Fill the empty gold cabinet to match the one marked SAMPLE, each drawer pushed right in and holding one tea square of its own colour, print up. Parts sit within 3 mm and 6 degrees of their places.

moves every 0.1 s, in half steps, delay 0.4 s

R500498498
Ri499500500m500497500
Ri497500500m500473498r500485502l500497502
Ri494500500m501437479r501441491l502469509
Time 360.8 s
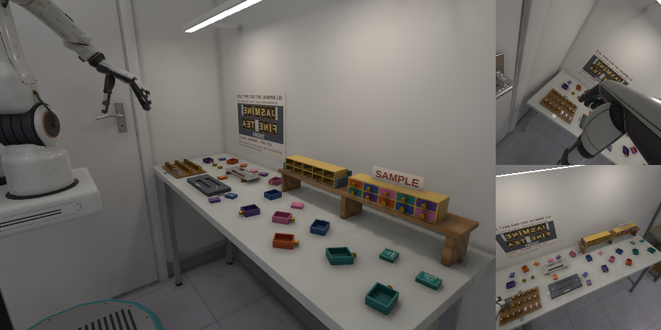C516 R371522551500600500583500556136t521485675i530648677m506649678r482650673l460647646e353434428

Ri493500499m502423446r502416458l509424494
Rm503444439r503428424l511413455
Rm502476456r501467433l506445432
Rm501495483r501494464l502484451
Rm500498491l499502478
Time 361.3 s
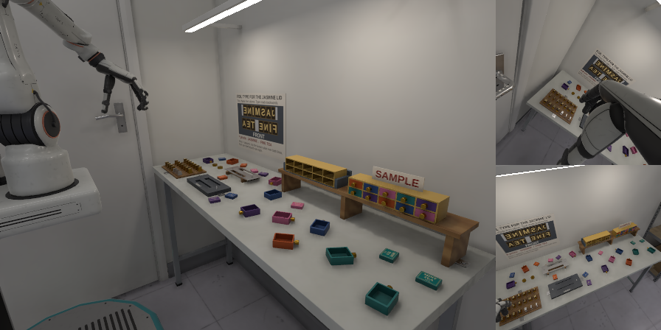C516 R371522551500600499583500556119t521485675i525648677m506601667r483609671l461627653e353434428

Rm500500493r501500498l501501494
Rl501501496 B503497500
Rl501500498 B510490500
Rr500500499 B520481500
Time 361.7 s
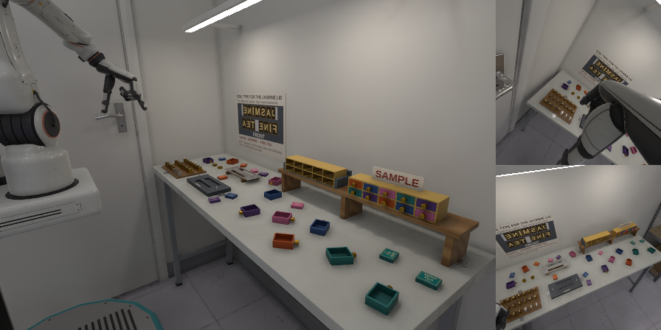C516 R371521551500600499583500556097t521484675i522643678m509562612r485557596l469555590e353434428

R507500497 B529473500
B537466500
B541462500
B544459500
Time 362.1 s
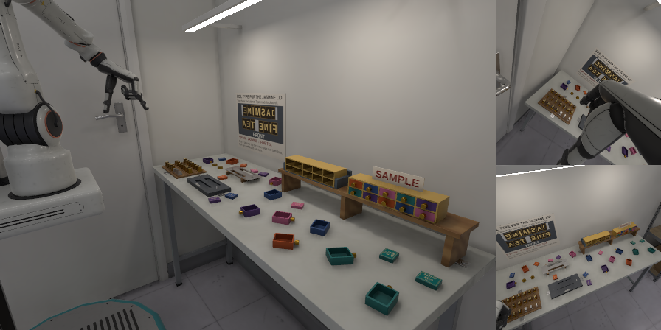C516 R374521551500600499583500556097t521484675i522643678m509562605r486557594l470555585e356434427

B544459500
B542461500
B537466500
B530472500
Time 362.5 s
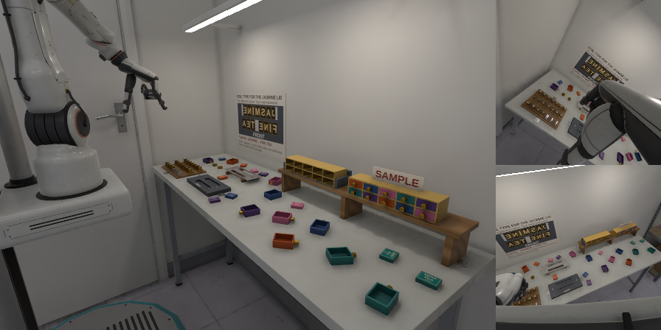C516 R397522547500600499583500556097t521484675i522643678m509562605r486557594l470555585e377434424

B521480500
B511490499
hold
hold
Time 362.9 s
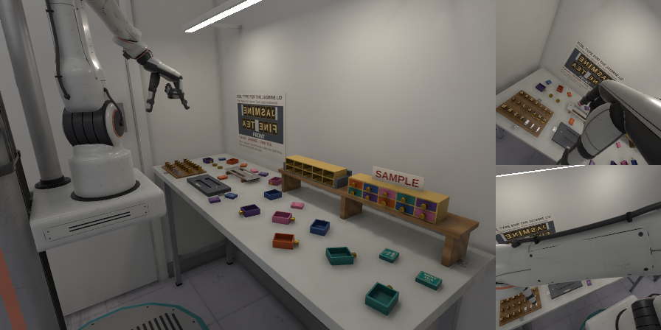C516 R421522544500600499583501556097t521484675i522643678m509562605r486557594l470555585e401434421

hold
hold
hold
R500502498
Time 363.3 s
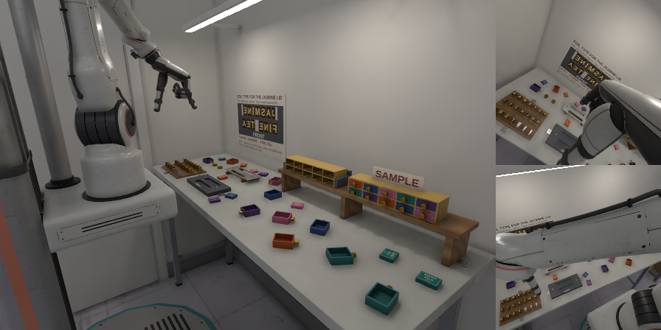C516 R427522543500600500583501556097t521484675i522643678m509562605r486557594l470555585e409434419

R500512498e500512500
R500526498e500528500
R502538498e500540500
R502546498e500542500
R500548498e500542502
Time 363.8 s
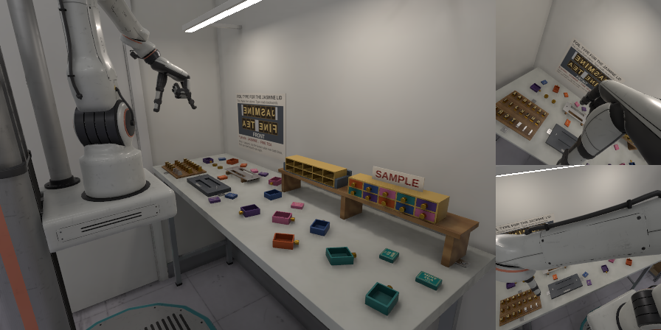C516 R426522543500600499583500556097t521484675i522643678m509562605r486557594l470555585e409434419

R500546498e500542500
R500540498e500542498
R503538497e500542498
R502540498e500540500
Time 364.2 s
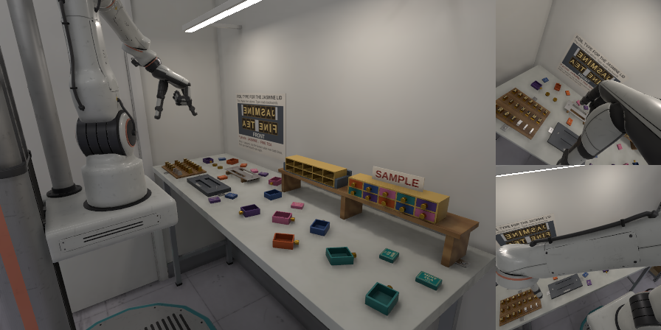C516 R427530543500600499583500556097t521484675i522643678m509562605r486557594l470555585e409442420

R500540498e500540500
R500540498e500540500
R500536498e500540498
R500538498e500540500
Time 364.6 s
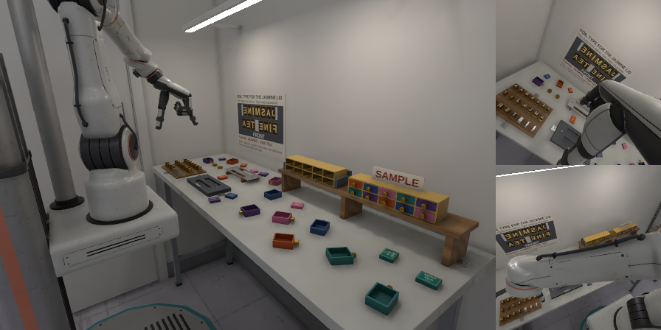C516 R426539543500600499583500556097t521484675i522643678m509562605r486557594l470555585e409451420

R500536498e500540498
R502528498e501540496
R502514498e501530496
hold
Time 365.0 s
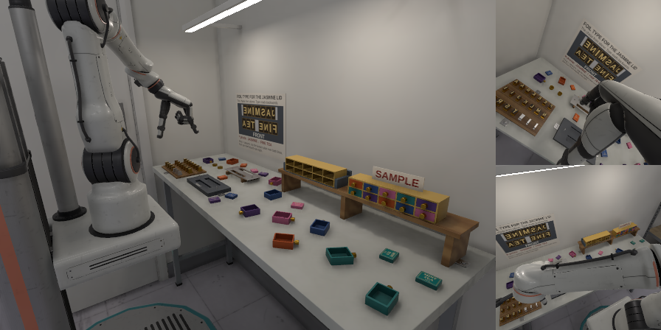C516 R427548543500600499583500556097t521484675i522643678m509562605r486557594l470555585e409460420

R500498498
hold
hold
hold
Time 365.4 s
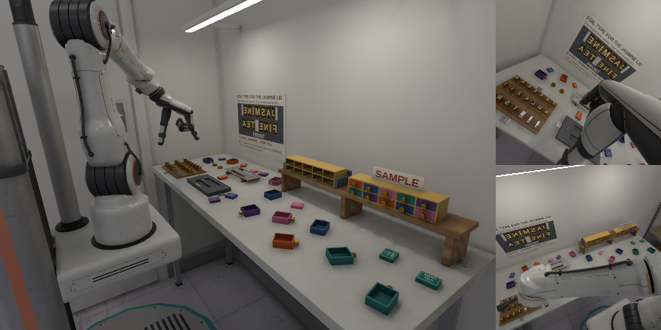C516 R427555543500600499583500556097t521484675i522643678m509562605r486557594l470555585e409468419

R512500484500506502500t500505501i499496500
R528500467499512504500t500511501i499491500
R552498444501520506500t500514501i500492500
R573498424500528508500t500513500i500494498
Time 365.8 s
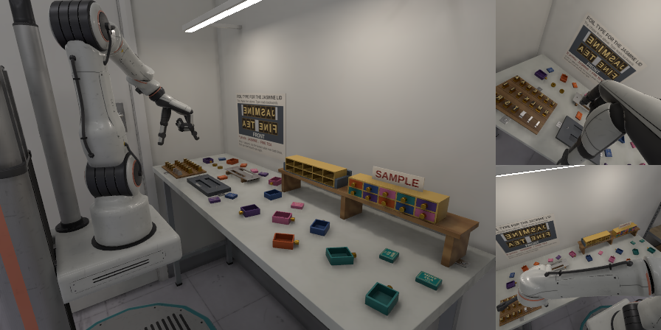C516 R427555543500600499583500556097t521484675i522643678m509562605r486557594l470555585e409468419

R589500414500534510500t500512500i500493499
R599500414500536510500t500513500i500490500
R609500418500536508500t500513500i500488500
R614498421500538508500t500512500i500488500
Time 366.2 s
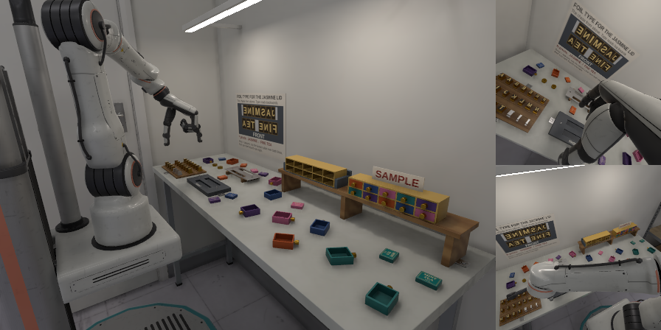C516 R434555534496600500589504546079t522497677i521633679m509562605r486557594l470555585e409469414

R614500421498538508500t500511500i500489500
R613500419501536506500t500510500i500488500
R607502416501536504500t500510500i500488500
R602502412501536504500t500509500i500489500
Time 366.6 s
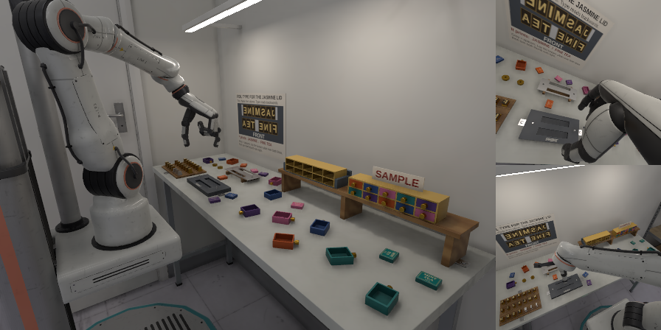C516 R456555516487599504597512521057t522513677i521620678m509562605r486557594l470555585e402471405

R596504409503536505500t500508500i500495500
R587506405503536505500t500501500i500496500l501500499
R581510397503536505500t500509499i501487498m500500497r500501497l501501497
R573510395503536505500t500502500i500498500m500500501r500501500l501500500
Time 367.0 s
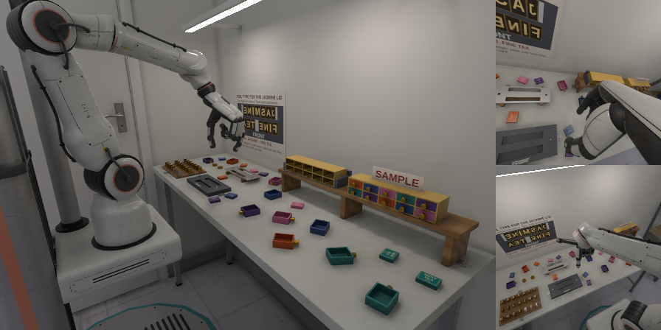C516 R480556498481598510598520494037t522525677i521606678m509562605r486557594l470555585e394471409

R568510390503536503500t500507499i500494499m500500499r500500499l500500499
R564510387505536503500t500498501i499506501m500500502r500500502l500500501
R558508388505536503500
R555510385505536503500
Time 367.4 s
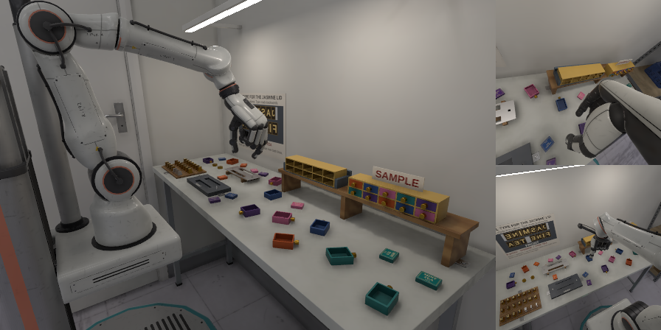C516 R496557481479596519593526473029t522530676i522600678m509562604r486557593l470555584e392470417

R550510380503534503500t500499500
R542510378504530501500
R535510375502522500500
R528508369500514500500
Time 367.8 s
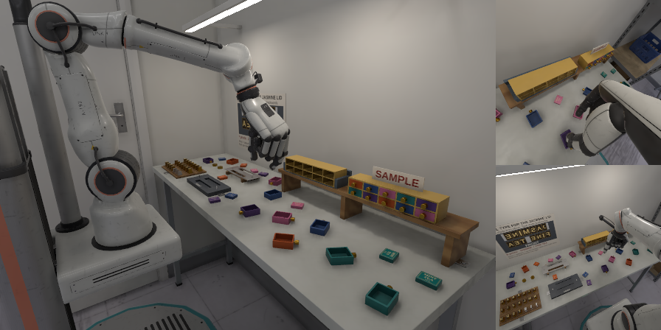C516 R511559454481593532579533449027t522532677i522600678m509562605r486557594l470556584e394469424

R522510368
R517510362
R513510361496502499500
R513508361
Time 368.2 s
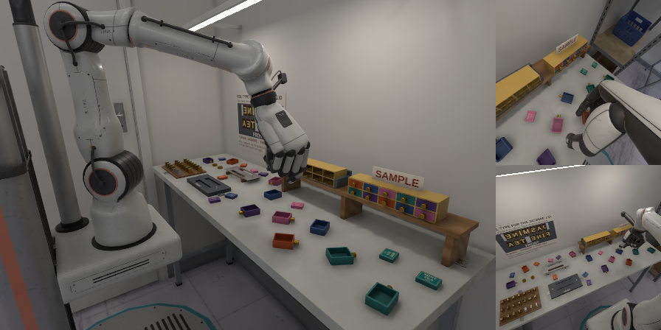C516 R520561428486591540567538436028t522532677i522601678m509562605r486557594l470556584e402468428

R518508367
R524510368
R529510379
R531508390
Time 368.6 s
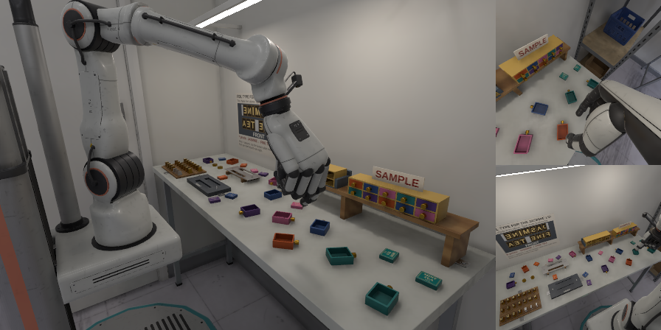C516 R524563398487591540566538435028t521532677i522601678m509562605r486557594l470556584e411468427

R527506418
R517504451
R509500477
hold
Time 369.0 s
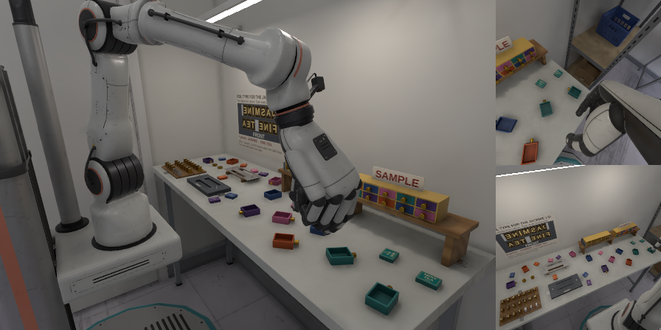C516 R528565373487591540566538435028t521532677i522601678m509562605r486557594l470556584e425470418

hold
hold
hold
hold
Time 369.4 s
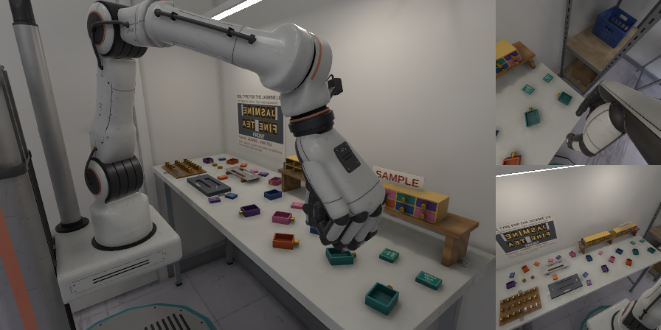C516 R533566360487591540566538435028t522532677i522601678m509562605r486557594l470556584e432473411

R499498504
hold
hold
R498498502
hold
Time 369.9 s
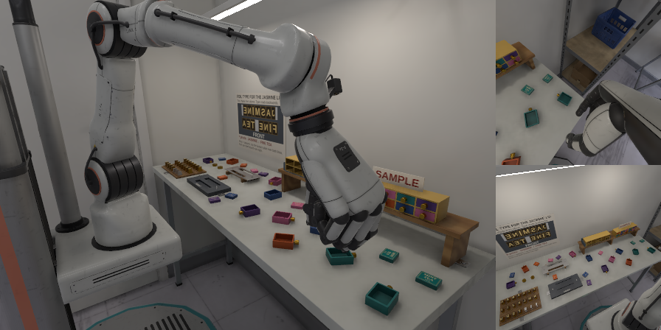C516 R533566360487591539566537434028t522532677i522601678m509562605r486557594l470556584e432472411

R500498502t500499500i500501500
R512498511496500499500
R526498522493500496500
R549498538487502493500
R570500553483502492500
R584508564480502489500
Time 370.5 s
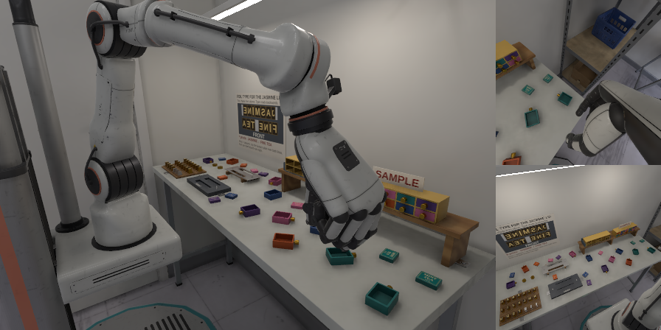C516 R533566360488591539566537434028t521532677i522601678m509562605r486557594l470556584e432472411

R589520569478502487500
R591536570478500487500
R591548568478500487500
R585552566480502487500
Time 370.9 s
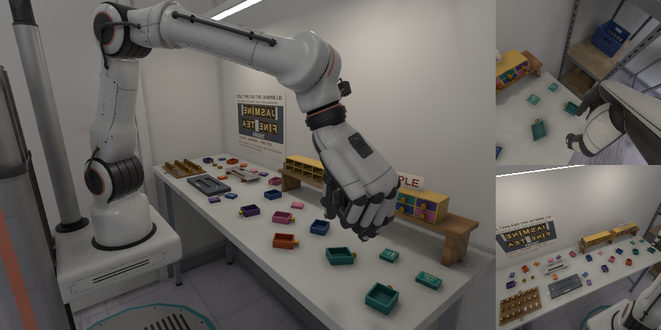C516 R546566369492595529567527430029t521531677i522602678m509562605r486557594l470556584e434472414

R577548560480502487500
R559542546486500489500
R537532529492500492500
R514518511495500495500
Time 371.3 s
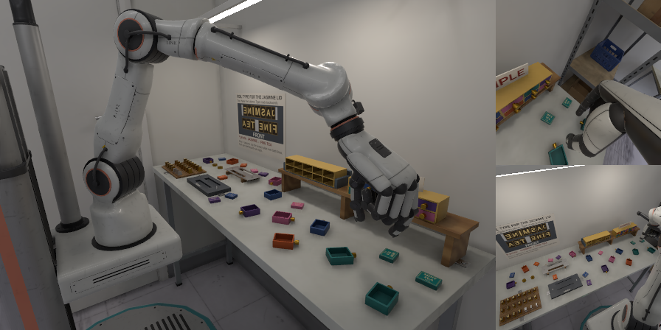C516 R566575383500599514568510427029t521531677i522602678m509562605r486557594l470556584e443475418

R503504503
R498498500
hold
hold
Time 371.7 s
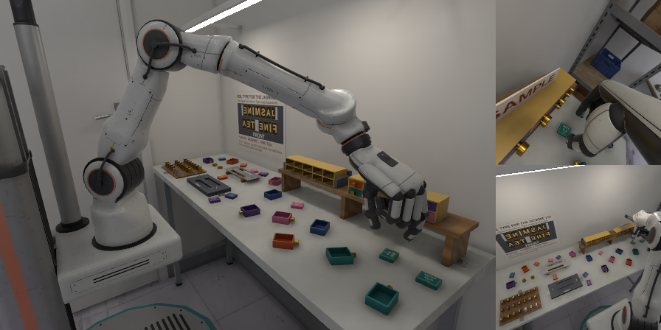C516 R578584391505600504568500426029t521531677i522602678m509562605r486557594l470556584e453480422

hold
R497498497
hold
hold
hold
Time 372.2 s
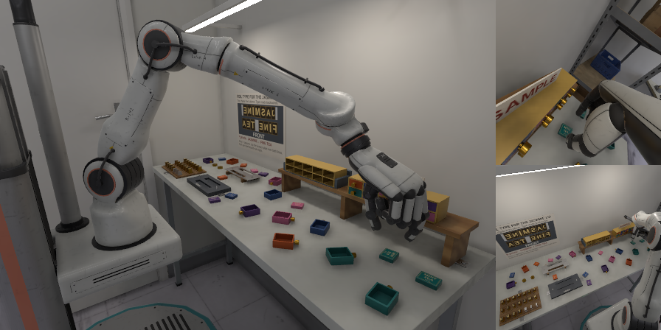C516 R578584391506600504568499426029t521531677i522602678m509562605r486557594l470556584e453480422

R498512500498500502500
R500528502495500505500
R500548502494500507500
R500554502494500507500
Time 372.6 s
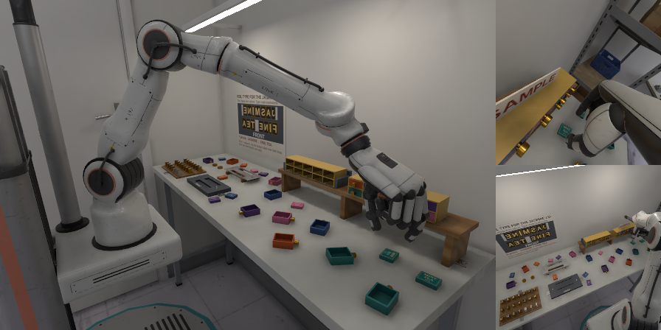C516 R578584391506600504568499426029t521531677i522602678m509562605r486557594l470556584e453480422

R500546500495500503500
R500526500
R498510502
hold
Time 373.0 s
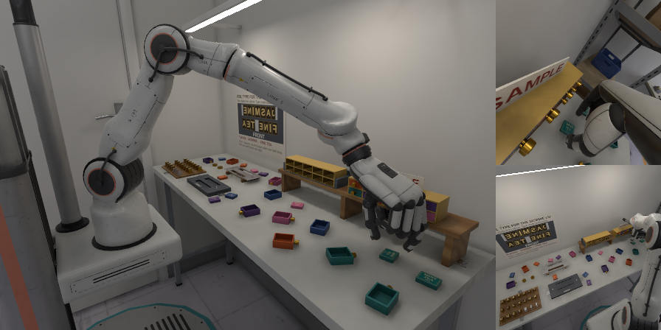C516 R578592391502600501568499427029t521531677i522602678m509562605r486557594l470556584e457482422

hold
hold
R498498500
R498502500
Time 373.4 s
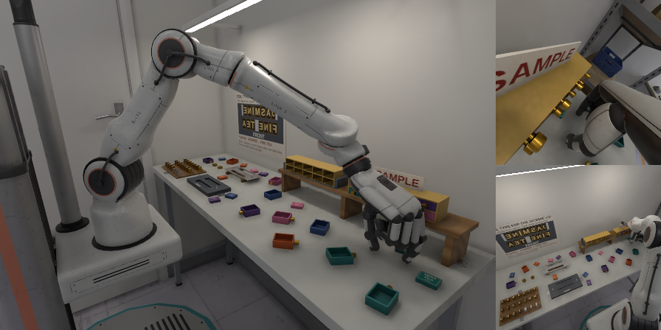C516 R578597391501600499568499427029t521531677i522602678m509562605r486557594l470556584e460484422

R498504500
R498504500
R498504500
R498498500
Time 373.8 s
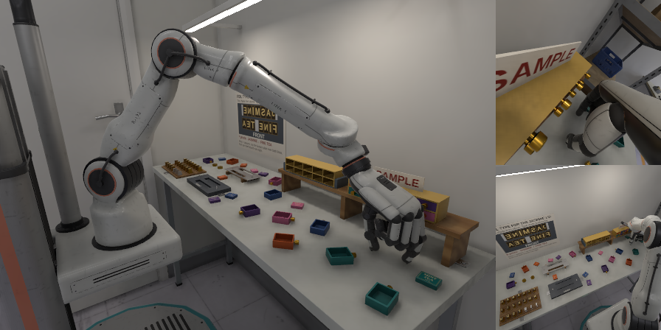C516 R578598391501600499568498427029t521531677i522602678m509562605r486557594l470556584e460484422

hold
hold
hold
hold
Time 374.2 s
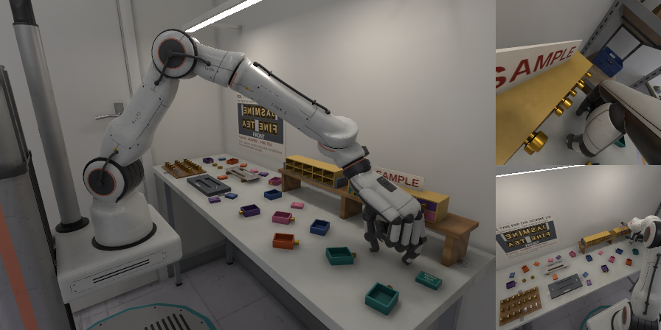C516 R578598391501600499568499427029t521531677i522602678m509562605r486557594l470556584e460485422

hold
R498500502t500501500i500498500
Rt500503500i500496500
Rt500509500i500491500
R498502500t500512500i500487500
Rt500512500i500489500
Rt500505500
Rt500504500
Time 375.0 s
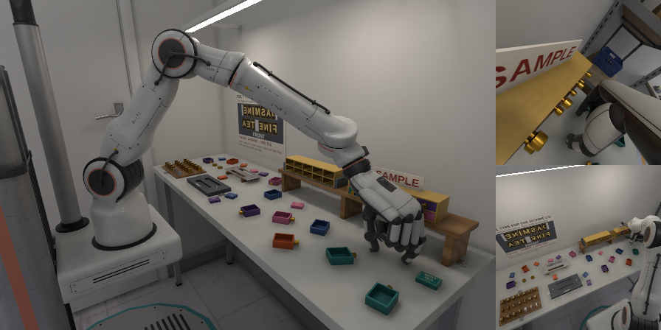C516 R578598391501600499568499427028t521532677i522600678m509562605r486557594l470556584e460484422

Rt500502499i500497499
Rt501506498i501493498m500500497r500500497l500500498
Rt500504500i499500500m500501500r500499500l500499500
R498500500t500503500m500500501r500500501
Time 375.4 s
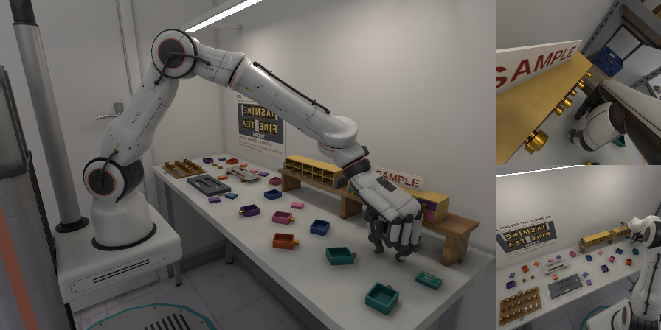C516 R578598391501600499568499427011t521543677i522588679m509562605r486557594l470556584e460484422

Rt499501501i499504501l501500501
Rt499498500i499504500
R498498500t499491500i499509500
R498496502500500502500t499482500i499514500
